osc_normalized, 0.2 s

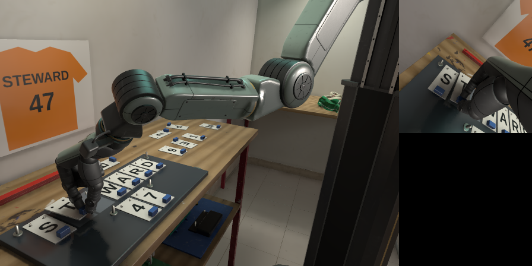R 723 35 53, -1 0 -100, 69 -72 0, 0, tips 19 43 149, 22 68 150, 8 54 76, -14 52 67. Base. Camera 689 551 381, -35 -88 -33, -94 35 6

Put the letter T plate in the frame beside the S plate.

[0.001, -0.003, -0.010, 0.000, 0.000, 0.000, 1.00, 0.000, 0.000, 0.000, 0.000, 0.000, 0.000, 0.000, 0.000, 0.000, 0.000, 0.000, 0.000, 0.000, 0.000, 0.000]
